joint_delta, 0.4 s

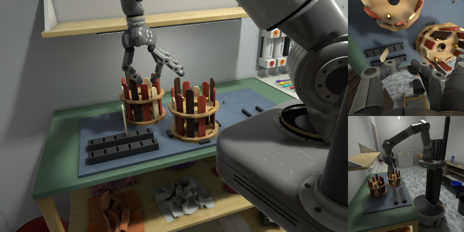R joints -42 39 -48 93 7 75 86, 624 65 246, -3 -5 -100, -51 -86 6, 25, tips 0 -26 175, 30 124 158, 0 23 178, -30 123 158. Torso joints 783. Base. Camera -137 426 521, 76 -46 -46, -55 -84 -6

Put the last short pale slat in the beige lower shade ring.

R475537559461524462469501t500500500i500501500m500500500r500501499 B500500500
